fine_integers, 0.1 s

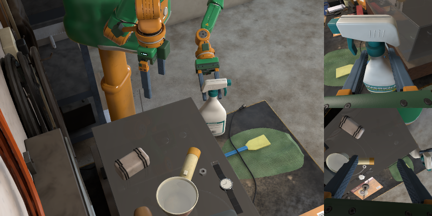R 271 -363 490, 0 0 -100, 0 100 0, 80. L 351 -96 194, 44 -81 -40, -88 -48 0, 41. Camera 608 -1029 1227, -29 60 -75, 92 38 -5
27075,-36325,49021,11,-31411,6,8000,35117,-9613,19409,19236,-11494,12667,4100

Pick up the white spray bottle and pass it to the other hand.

27095,-36315,49008,10,-31414,12,8000,35154,-9691,19376,19244,-11501,12655,3500
